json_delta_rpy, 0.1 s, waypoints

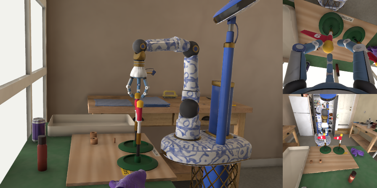R 382 1 301, 0 0 -100, 42 91 0, 46, tips 0 -31 146, 27 16 146, -27 15 146. Base. Camera 905 1341 521, -37 -92 -15, -93 37 4

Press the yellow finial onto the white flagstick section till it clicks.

{"arm": {"position": {"x": -0.3, "y": -0.6, "z": 1.1}, "rotation": {"roll": -0.1, "pitch": 0.1, "yaw": 5.3}, "grip": 0.29, "thumb": {"thumb_x": 0.0, "thumb_y": 2.9, "thumb_z": 0.0}, "index": {"index_x": -1.9, "index_y": -0.9, "index_z": 0.0}, "middle": {"middle_x": 1.9, "middle_y": -0.9, "middle_z": 0.0}}, "base": {"forward": 0.4, "left": -0.2, "turn_left": 0.0}}
